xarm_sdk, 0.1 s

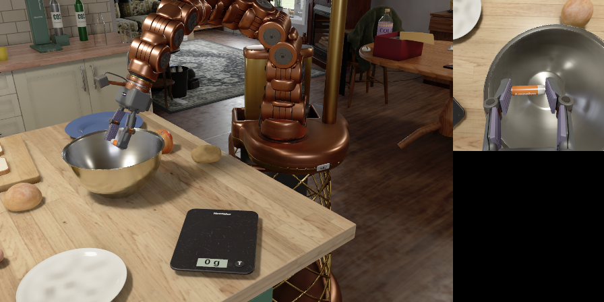R 461 -473 165, 35 -40 -85, -76 -65 0, 49. Camera 1441 -211 586, -91 1 -43, 2 100 -2
arm.set_servo_cartesian([461.3, -472.8, 164.9, -179.9, -31.8, -49.3])
arm.set_gripper_position(434)

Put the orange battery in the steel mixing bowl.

arm.set_servo_cartesian([438.8, -498.2, 130.8, -179.9, -31.8, -52.7])
arm.set_gripper_position(348)
